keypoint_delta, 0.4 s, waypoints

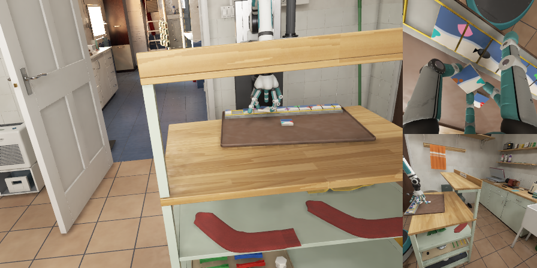R 256 438 1319, 0 100 0, 87 0 -48, 58, tips 0 -37 146, 96 -31 143, 21 30 146, -21 30 146, -112 -37 129. Base. Camera 496, -3 38 92, 100 9 0

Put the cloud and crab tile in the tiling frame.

R430500539540500519456501480t500512496i505498496m495491497r506492497l500500500 B500500500
